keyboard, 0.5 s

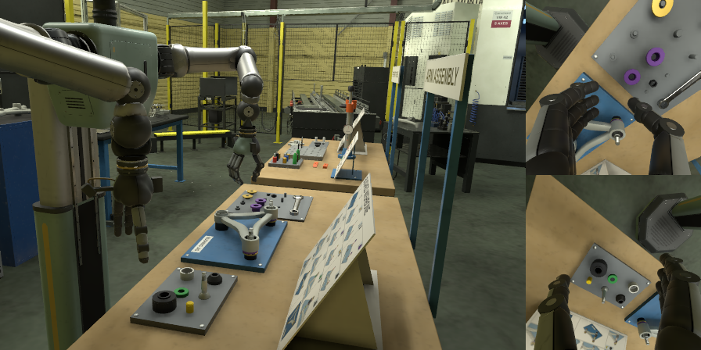R -253 351 812, -1 100 1, -47 -1 88, 126, tips 0 -75 145, 23 74 147, 0 74 147, -23 74 147. L -47 367 1416, -1 100 1, 89 0 46, 42, tips 0 31 145, 23 -29 146, 0 -29 147, -23 -29 147. Base. Camera 499, 1 24 97, 100 -3 0

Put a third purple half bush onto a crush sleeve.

R> a1 L> a1 z84 thumb 0 43 0 index 0 -67 -11 middle 0 -44 0 ring 0 -72 -16
